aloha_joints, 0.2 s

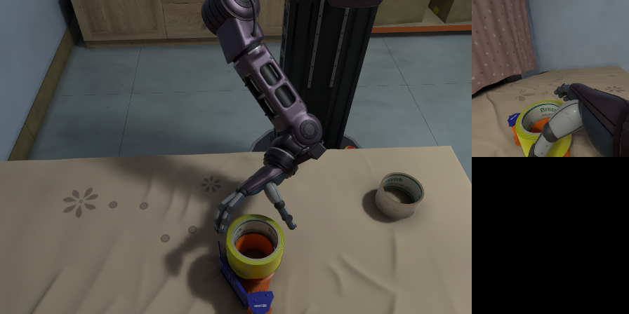R joints 88 33 -127 79 -163 73 3, 675 -283 95, 82 -1 -57, 14 -97 21, 81, tips 15 -25 95, 18 101 96, 4 103 97, -10 103 94, -23 98 78. Torso joints 632. Camera 1039 -330 696, -66 2 -75, 4 100 -1
[1.532, 0.580, -2.224, 1.373, -2.837, 1.266, 0.044, 1.00, 0.015, -0.025, 0.095, 0.018, 0.101, 0.096, 0.004, 0.103, 0.097, -0.010, 0.103, 0.094, -0.023, 0.098, 0.078, 0.632]

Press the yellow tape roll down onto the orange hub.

[1.582, 0.583, -2.213, 1.374, -2.720, 1.240, -0.080, 1.00, 0.013, -0.024, 0.096, 0.018, 0.102, 0.095, 0.004, 0.103, 0.097, -0.010, 0.104, 0.094, -0.024, 0.099, 0.077, 0.632]
